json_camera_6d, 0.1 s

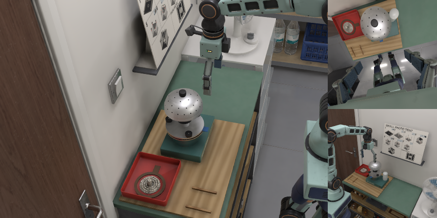R 161 -98 1465, 7 71 70, 32 -69 66, 128. Base. Camera 2188, -8 -71 -70
{"arm": {"position": [0.161, -0.098, 1.465], "rotation": [-0.945, -0.176, 0.274, 0.317, -0.686, 0.655], "gripper": 0.128}, "base": [0.000, 0.000, 0.000]}

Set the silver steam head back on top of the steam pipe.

{"arm": {"position": [0.184, -0.097, 1.455], "rotation": [-0.944, -0.166, 0.284, 0.317, -0.687, 0.654], "gripper": 0.138}, "base": [0.000, 0.000, 0.000]}
